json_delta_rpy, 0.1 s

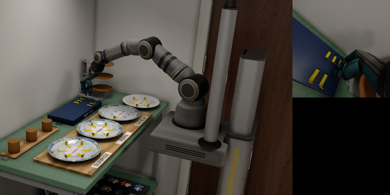R 635 -160 61, -16 2 -99, 97 -18 -16, 5, tips 13 27 105, 13 52 105, 5 37 62. Base. Camera -234 1490 731, 30 -89 -34, -94 -34 8

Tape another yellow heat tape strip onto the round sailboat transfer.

{"arm": {"position": {"x": 2.4, "y": -0.8, "z": -7.6}, "rotation": {"roll": -0.1, "pitch": -0.2, "yaw": 0.9}, "grip": 0.07}}
